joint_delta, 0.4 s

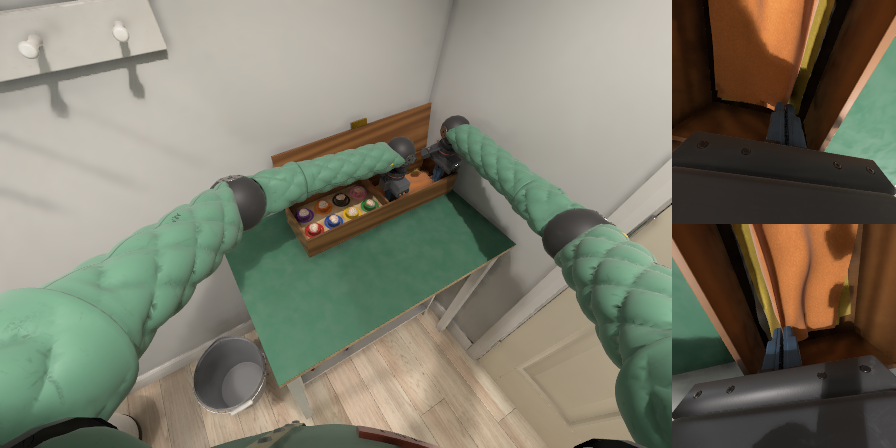R joints 56 26 -55 50 56 -80 74, 1001 -340 52, 5 3 -100, 85 53 5, 2. L joints 62 2 -81 56 -121 81 -3, 886 -156 51, 4 3 -100, -85 -53 -5, 2. Torso joints 838. Base. Head 2 50. Camera 146 -1 812, 63 2 -77, 3 -100 0

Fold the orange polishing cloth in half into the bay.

R498498493491495483498498 L491496506493515499492498 B500500500
